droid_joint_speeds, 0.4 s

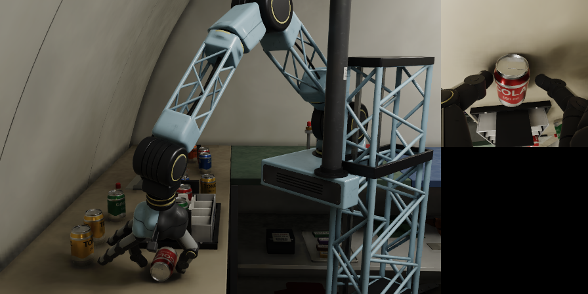R joints -94 46 6 91 -24 59 71, 47 681 887, 30 -18 -94, 72 68 10, 65, tips 0 -45 176, 30 125 157, 0 43 178, -30 125 157. Torso joints 495. Base. Camera -754 1198 1362, 74 -64 -22, -65 -76 0

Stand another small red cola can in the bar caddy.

[-0.20, 0.35, -0.10, -0.52, -0.10, 0.77, 0.02, 0.56, 0.000, 0.000, 0.000, 0.000, 0.000, 0.000, 0.000, 0.000, 0.000, 0.000, 0.000, 0.000, 0.000, 0.000, 0.000, 0.000]
